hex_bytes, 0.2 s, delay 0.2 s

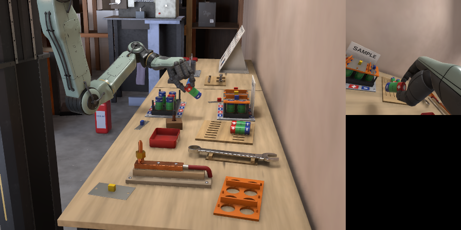R 60 368 1534, 52 82 -24, 66 -56 -50, 14, tips 19 32 148, 21 76 150, 9 54 76, -13 52 67. Base. Camera 513, 0 31 95, 100 0 0

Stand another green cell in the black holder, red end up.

88A6F96D1889757517FFF800800800800800800800800800800800800800800800
